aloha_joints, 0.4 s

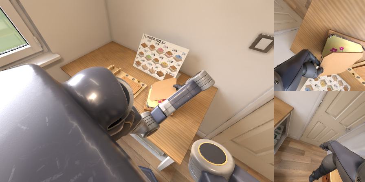R joints -47 68 81 127 -41 -98 -67, 421 -257 1054, 0 0 -100, 100 0 0, 96, tips 15 -12 123, 21 106 124, 4 106 125, -13 107 122, -28 104 102. L joints 5 33 -9 87 -23 -101 -81, 524 337 984, 5 89 -46, -43 43 79, 0, tips 15 -39 124, 17 -52 126, 6 -45 63, -10 -43 56, -22 -42 51. Torso joints 650. Base. Head 58 50. Camera 75 66 1507, 34 54 -77, 85 -53 0
[0.091, 0.576, -0.149, 1.527, -0.408, -1.765, -1.409, 0.00, 0.015, -0.039, 0.124, 0.017, -0.052, 0.126, 0.006, -0.045, 0.063, -0.010, -0.043, 0.056, -0.022, -0.042, 0.051, -0.812, 1.183, 1.411, 2.212, -0.709, -1.710, -1.169, 1.00, 0.015, -0.012, 0.123, 0.021, 0.106, 0.124, 0.004, 0.106, 0.125, -0.013, 0.107, 0.122, -0.028, 0.104, 0.102, 0.650, 0.000, 0.000, 0.000, 1.010, 0.873]

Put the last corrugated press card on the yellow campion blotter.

[0.101, 0.470, -0.154, 1.520, -0.420, -1.656, -1.362, 0.00, 0.017, -0.053, 0.119, 0.019, -0.037, 0.120, 0.006, -0.045, 0.063, -0.010, -0.043, 0.056, -0.021, -0.041, 0.051, -0.812, 1.183, 1.411, 2.211, -0.709, -1.709, -1.168, 1.00, 0.015, -0.012, 0.123, 0.021, 0.106, 0.124, 0.004, 0.106, 0.125, -0.013, 0.107, 0.122, -0.028, 0.104, 0.102, 0.650, 0.000, 0.000, 0.000, 1.010, 0.873]
